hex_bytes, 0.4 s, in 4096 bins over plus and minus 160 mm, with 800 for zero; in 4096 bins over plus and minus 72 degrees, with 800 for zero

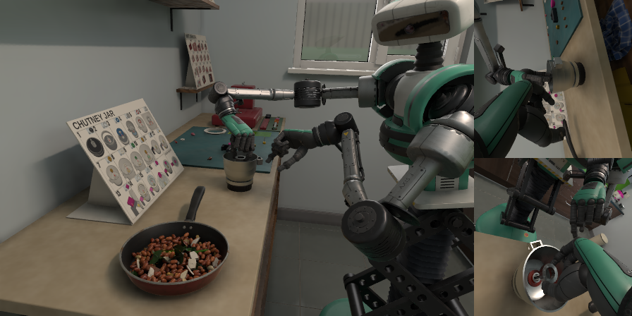R 22 334 1016, -5 100 -6, 79 0 -61, 19, tips 15 23 124, 15 69 125, 6 45 62, -10 43 56, -22 42 51. L 120 315 900, -73 62 -30, 44 9 -89, 30, tips 15 -16 124, 15 -78 126, 7 -44 74, -10 -40 66, -21 -39 59. Base. Camera 1244, 1 32 95, 100 -3 0

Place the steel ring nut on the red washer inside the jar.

800800800800800800F5F800800800800800800800800800800800800800800800A5B3D161F8A26488D8B0D800800800800800800800800800800800800800800800800800800
